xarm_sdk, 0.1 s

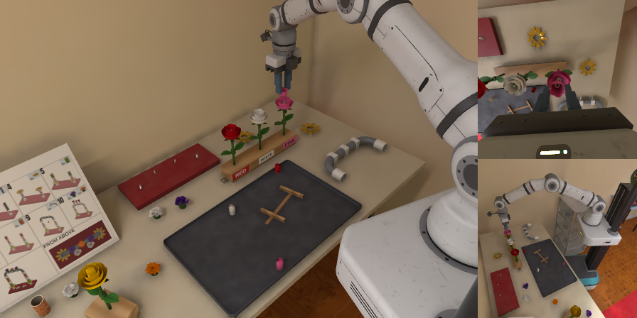R 775 9 948, 0 0 -100, 34 -94 0, 29. Base. Camera -202 500 1553, 73 -24 -63, -36 -93 -6
arm.set_servo_cartesian([774.5, 9.0, 947.9, -179.9, 0.0, 20.0])
arm.set_gripper_position(227)
base.move(0.0, 0.0, 0.0)

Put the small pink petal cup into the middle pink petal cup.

arm.set_servo_cartesian([786.3, 9.6, 943.2, -180.2, -0.4, 20.0])
arm.set_gripper_position(224)
base.move(-0.1, 0.0, 0.0)
